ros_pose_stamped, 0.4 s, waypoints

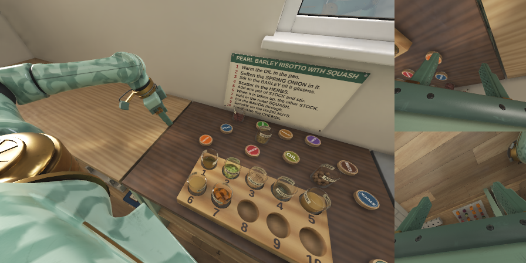R 29 -605 729, 0 -1 -100, -1 100 -1, 110. L 417 429 952, 33 -18 -93, 48 88 0, 72. Base. Head 40 45. Camera 154 52 1311, 54 45 -71, 64 -77 0
right_pose: {position: {x: 0.0285, y: -0.6049, z: 0.7288}, orientation: {x: -0.005, y: 1.000, z: -0.005, w: 0.002}}
right_gripper: {position: 0.1100}
left_pose: {position: {x: 0.4171, y: 0.4292, z: 0.9519}, orientation: {x: 0.242, y: 0.951, z: -0.048, w: 0.184}}
left_gripper: {position: 0.0718}
base: {forward: 0.0000, left: 0.0000, turn_left: 0.000}
head: {pan: 0.699, tilt: 0.787}

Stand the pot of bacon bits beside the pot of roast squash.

right_pose: {position: {x: 0.0287, y: -0.6051, z: 0.7284}, orientation: {x: -0.005, y: 1.000, z: -0.005, w: 0.002}}
left_pose: {position: {x: 0.5479, y: 0.3561, z: 0.9436}, orientation: {x: 0.164, y: 0.967, z: -0.032, w: 0.190}}
